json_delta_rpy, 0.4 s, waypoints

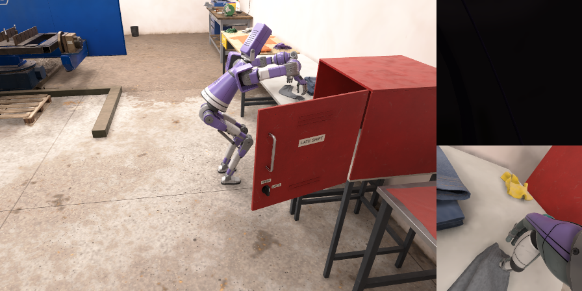R 561 -119 861, 0 1 -100, 55 -83 0, 39, tips 15 20 125, 21 74 125, 4 74 126, -12 74 122. L 564 186 861, 1 0 -100, 42 91 0, 39, tips 15 -20 125, 21 -74 126, 4 -74 125, -12 -75 122. Base. Camera -467 -2408 1742, 13 86 -50, 99 -15 0

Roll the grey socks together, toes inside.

{"right": {"position": {"x": 0.8, "y": -0.3, "z": 5.0}, "rotation": {"roll": 0.0, "pitch": 0.1, "yaw": 0.0}, "grip": 0.44, "thumb": {"thumb_x": 0.1, "thumb_y": -1.5, "thumb_z": 0.0}, "index": {"index_x": 0.0, "index_y": 0.9, "index_z": 0.0}, "middle": {"middle_x": 0.0, "middle_y": 1.2, "middle_z": 0.0}, "ring": {"ring_x": 0.0, "ring_y": 0.9, "ring_z": -0.1}}, "left": {"position": {"x": 0.5, "y": 0.0, "z": 4.6}, "rotation": {"roll": 0.1, "pitch": 0.1, "yaw": 0.0}, "grip": 0.44, "thumb": {"thumb_x": 0.1, "thumb_y": 1.5, "thumb_z": 0.0}, "index": {"index_x": 0.0, "index_y": -1.3, "index_z": 0.0}, "middle": {"middle_x": 0.0, "middle_y": -1.3, "middle_z": 0.0}, "ring": {"ring_x": 0.0, "ring_y": -1.1, "ring_z": -0.1}}, "base": {"forward": 0.1, "left": 0.0, "turn_left": 0.0}}
